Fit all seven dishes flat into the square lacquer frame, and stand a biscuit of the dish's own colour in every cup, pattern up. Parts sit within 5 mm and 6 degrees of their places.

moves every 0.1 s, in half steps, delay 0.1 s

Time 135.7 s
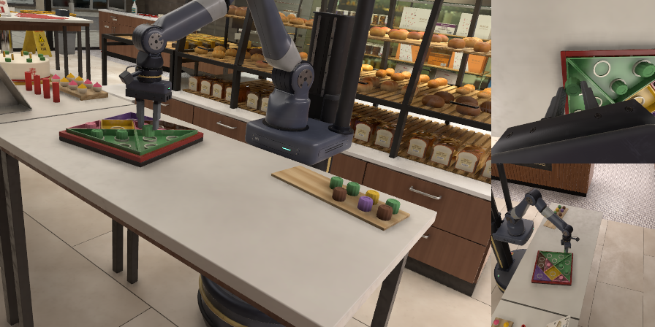C521 R442590528500600500402500521032e497487571

R434516517
R455520513
R478512506
hold
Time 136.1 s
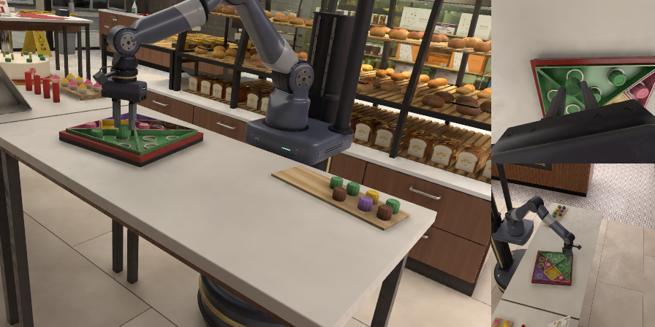C521 R425593532500600500402500521032e488495571

R502498501
hold
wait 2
R504498502
hold
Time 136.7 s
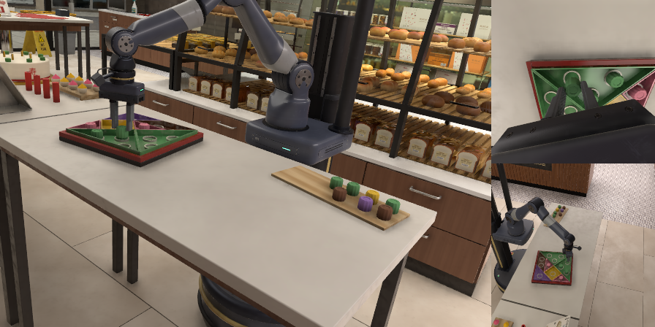C521 R423594533500600500402500521032e487496571

hold
R502498501
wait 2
R502512501
R504524500
R504532500
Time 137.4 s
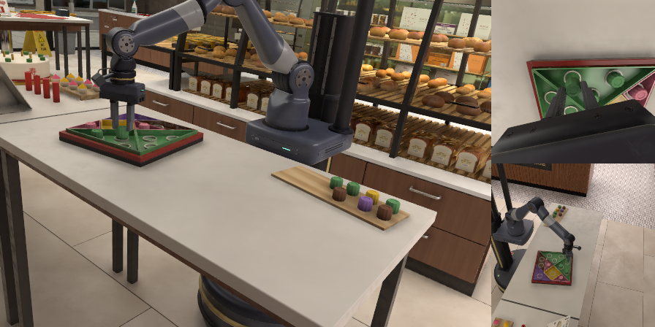C521 R424594533500600500402500521032e487496571

R502530501
R501524503
R501516503500500500511
hold
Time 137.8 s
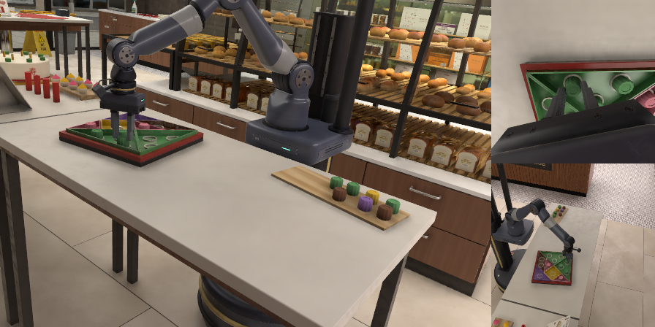C521 R424602533500600500402500521032e485498570

R502500501
R502498501
hold
hold
R512472499
